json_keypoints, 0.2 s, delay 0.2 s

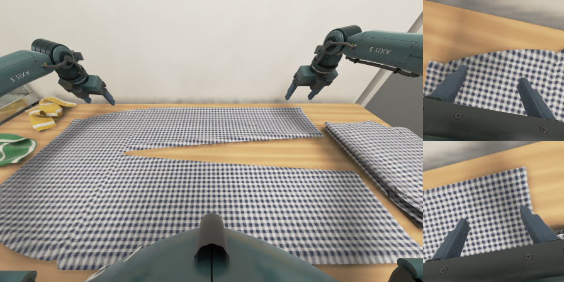R 656 -346 934, 37 -1 -93, 1 -100 1, 80. L 649 446 917, 46 12 -88, 3 -99 -12, 80. Base. Head 0 43. Camera 112 0 1199, 73 0 -68, 0 -100 0
{"right": {"points": [611.4, -345.0, 1045.3, 655.8, -296.2, 933.2, 656.4, -396.2, 934.6]}, "left": {"points": [594.0, 431.2, 1022.5, 650.5, 396.4, 910.7, 647.2, 495.6, 922.9]}, "base": [0.0, 0.0, 0.000], "head": [0.001, 0.752]}

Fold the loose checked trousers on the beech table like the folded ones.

{"right": {"points": [662.8, -362.0, 989.4, 721.6, -313.7, 884.1, 721.5, -413.7, 885.6]}, "left": {"points": [625.9, 447.0, 979.0, 685.9, 415.0, 868.2, 681.7, 513.9, 882.5]}, "base": [-0.1, 0.0, 0.000]}
